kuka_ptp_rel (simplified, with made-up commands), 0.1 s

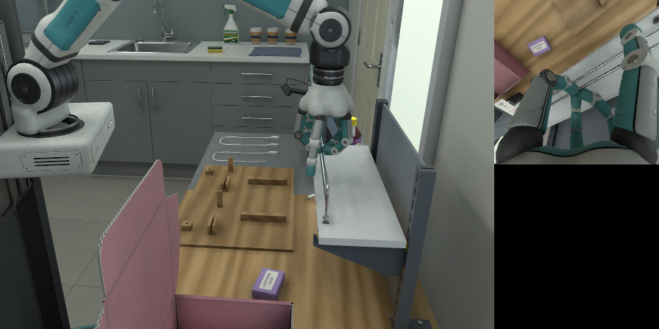R joints 19 36 78 2 66 -9, 655 -191 274, 1 3 -100, 98 -18 0, 2, tips 0 -8 132, 93 -30 143, 6 7 133, -6 7 133, -93 -30 143. Torso joints 724. Base. Camera 406 -1040 628, 10 91 -40, 99 -11 0

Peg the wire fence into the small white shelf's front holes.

PTP_REL {A1 -0.02, A2 0.07, A3 0.07, A4 0.00, A5 -0.14, A6 0.01}
GRIP(0.0)
